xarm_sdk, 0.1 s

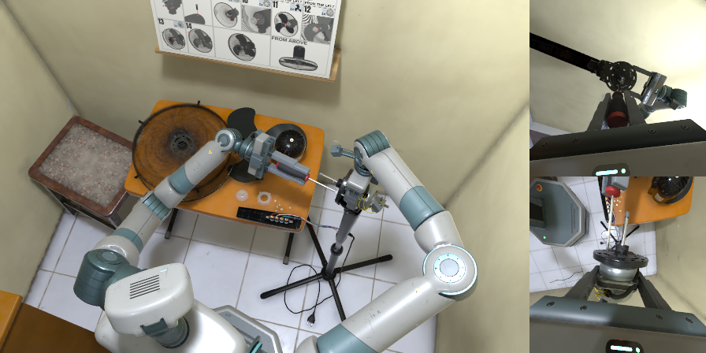R 640 -181 984, 0 -2 -100, 100 -1 0, 81. L 611 -19 984, 1 -100 2, 50 2 86, 30. Base. Camera 37 -263 2259, 36 24 -90, 50 -87 -3
right.set_servo_cartesian([639.7, -181.3, 983.9, -180.0, 1.0, 89.4])
right.set_gripper_position(541)
left.set_servo_cartesian([611.5, -18.9, 984.0, 88.9, 30.3, -0.1])
left.set_gripper_position(199)
base.move(0.0, 0.0, 0.0)

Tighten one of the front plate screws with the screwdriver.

right.set_servo_cartesian([639.8, -180.6, 984.0, -180.1, 1.0, 89.0])
right.set_gripper_position(474)
left.set_servo_cartesian([611.9, -21.9, 983.7, 88.6, 19.3, 0.3])
left.set_gripper_position(134)
base.move(0.0, -0.1, 0.0)
